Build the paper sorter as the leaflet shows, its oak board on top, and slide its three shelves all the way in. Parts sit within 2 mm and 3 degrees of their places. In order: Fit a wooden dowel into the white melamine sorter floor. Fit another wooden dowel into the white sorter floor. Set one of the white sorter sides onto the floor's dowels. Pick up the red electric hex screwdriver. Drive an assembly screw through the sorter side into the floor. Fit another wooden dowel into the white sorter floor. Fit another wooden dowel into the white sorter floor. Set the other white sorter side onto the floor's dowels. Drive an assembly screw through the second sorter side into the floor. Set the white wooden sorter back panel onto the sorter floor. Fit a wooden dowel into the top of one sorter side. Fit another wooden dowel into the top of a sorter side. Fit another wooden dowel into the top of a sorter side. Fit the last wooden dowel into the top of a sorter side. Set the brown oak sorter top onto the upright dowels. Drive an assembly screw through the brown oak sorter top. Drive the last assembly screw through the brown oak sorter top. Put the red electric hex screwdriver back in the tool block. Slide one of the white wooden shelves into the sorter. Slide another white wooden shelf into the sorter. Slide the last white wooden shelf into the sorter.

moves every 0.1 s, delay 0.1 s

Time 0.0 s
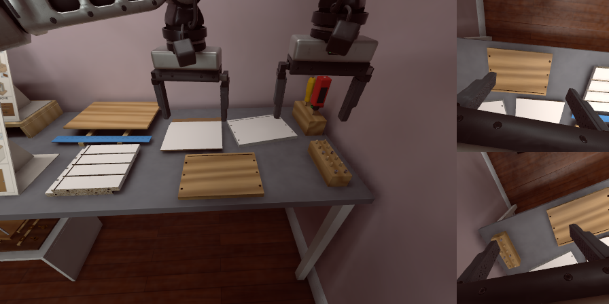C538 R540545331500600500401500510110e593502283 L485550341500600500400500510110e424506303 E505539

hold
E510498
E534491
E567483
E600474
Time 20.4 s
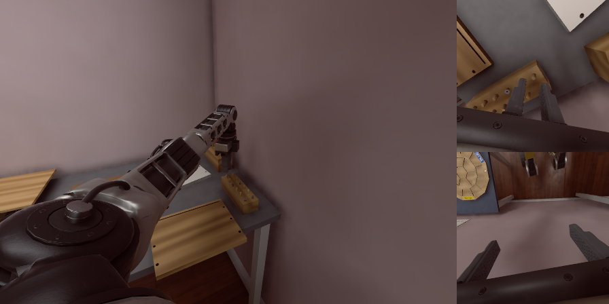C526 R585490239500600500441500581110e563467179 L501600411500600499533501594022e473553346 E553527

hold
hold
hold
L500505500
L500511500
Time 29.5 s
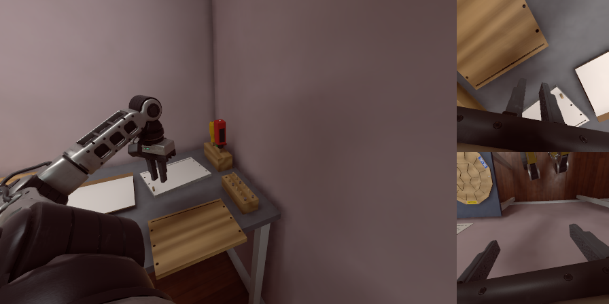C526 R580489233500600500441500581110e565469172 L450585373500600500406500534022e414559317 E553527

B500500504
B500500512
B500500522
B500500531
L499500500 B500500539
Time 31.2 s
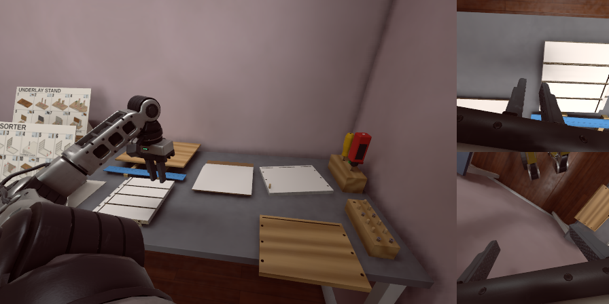C526 R580489233500600500441500581110e565469172 L450585373500600500406500534022e414559317 E553527

B500500577
B500500573
B500500568
B500500563
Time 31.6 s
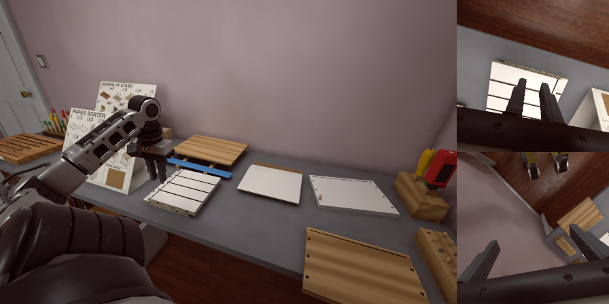C526 R580489233500600500441500581110e565469172 L450585373500600500406500534022e414559317 E553527

B500500556
L501500500 B500500549
B500500542
B500500534
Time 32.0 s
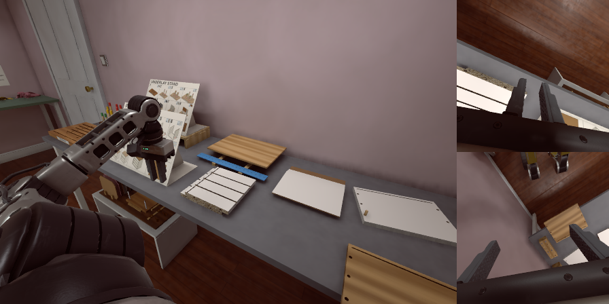C526 R580489233500600500441500581110e565469172 L450585373500600500406500534022e414559317 E553527

B500500525
L501500500 B500500517
R500500499
L501500500 B507500501
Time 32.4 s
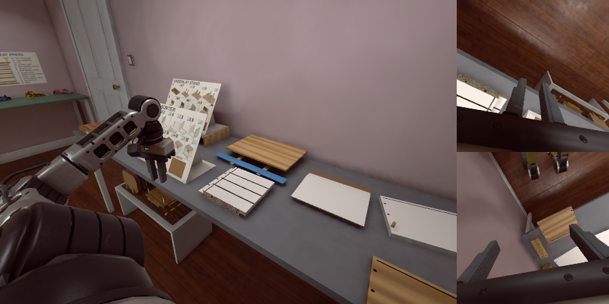C526 R580489233500600500441500581110e565469172 L450585373500600500406500534022e414559317 E553527

B521500499
B537500499
L502501502 B549500499
B552500499
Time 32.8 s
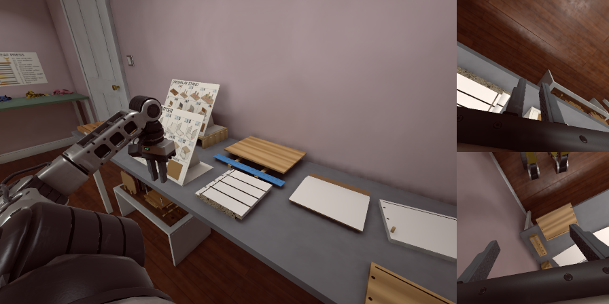C526 R580489233500600500441500581110e565469172 L450585373500600501406500534022e414559318 E553527

B547500499
B535500499
B519500500
B504500497
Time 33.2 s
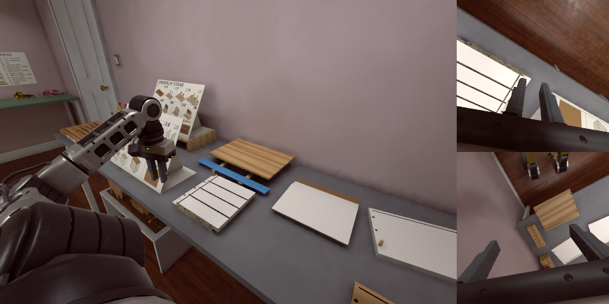C526 R580490233500600500441500581110e565469171 L450585373500600500406500534022e413559317 E553527

B498500489
B498500478
L502500501 B500500467
B500500456
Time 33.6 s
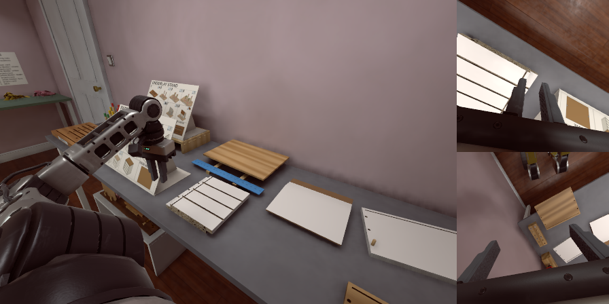C526 R580489233500600500441500581110e565469172 L450585373500600500406500534022e414559318 E553527

R500500499 B500500447
R500500498 B500500439
L501500500 B501500433
B501500427
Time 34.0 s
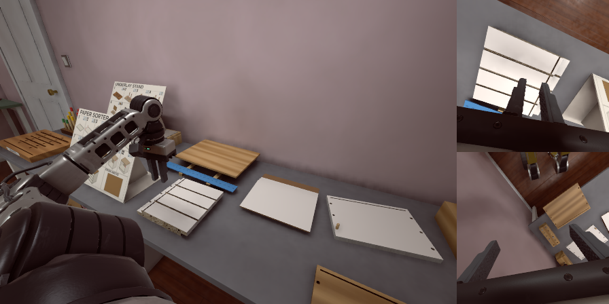C526 R580489233500600500441500581110e565469171 L451585373500600500406500534022e414559318 E553527

B500500423
B500500421
B500500421
B500500423
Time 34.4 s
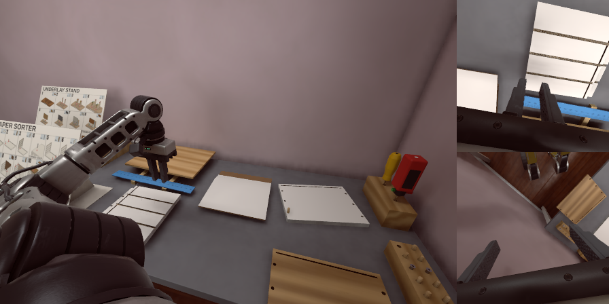C526 R580489232500600500441500581110e565470171 L451585373500600500406500534022e414559318 E553527

B500500425
B500500429
B500500435
B500500443
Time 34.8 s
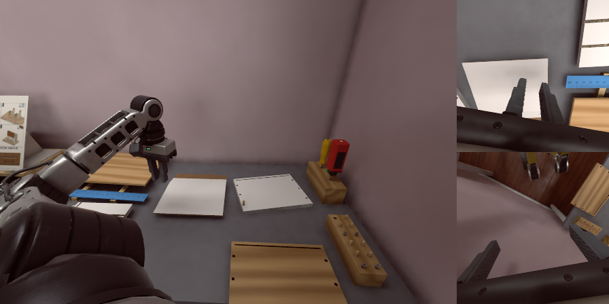C526 R580489233500600500441500581110e565470171 L451585373500600500406500534022e414559318 E553527

B500500451
B500500460
L499500500 B500500470
R500500501 B500500482
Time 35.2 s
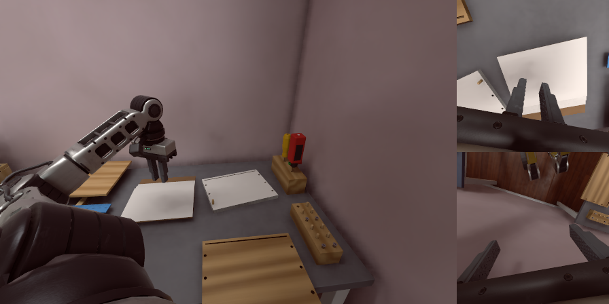C526 R580489233500600500441500581110e565470171 L451585373500600500406500534022e414559318 E553527

L499500500 B500500493
L499500500
hold
hold
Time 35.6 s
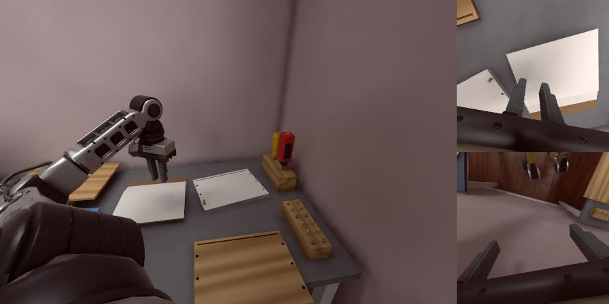C526 R580489233500600500441500581110e565469171 L450585373500600500406500534022e414559318 E553527

hold
L502498503501498498500
L506495506501496494500e499496501
L515491510502493488500e499495501
